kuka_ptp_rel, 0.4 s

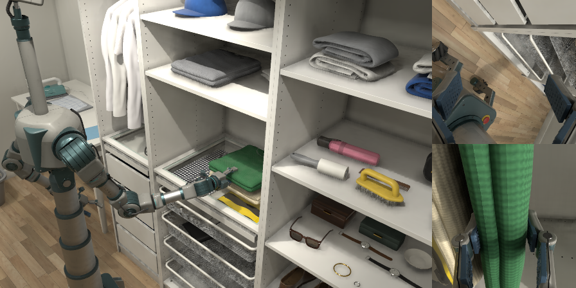R joints 24 -2 23 78 -131 36 -149, 696 -313 1060, 97 16 -17, 17 2 99, 48. L joints -31 28 -17 77 126 -7 144, 210 299 680, 63 -27 -73, 56 -50 66, 96. Torso joints 550. Base. Camera -333 -1509 2133, 53 69 -50, 79 -61 0

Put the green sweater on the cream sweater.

R: PTP_REL {A1 0.20, A2 0.13, A3 -0.07, A4 -0.72, A5 -2.16, A6 0.57, A7 1.58}
R: GRIP(39.2)
L: PTP_REL {A1 0.06, A2 0.04, A3 -0.08, A4 -0.03, A5 0.01, A6 0.03, A7 0.05}
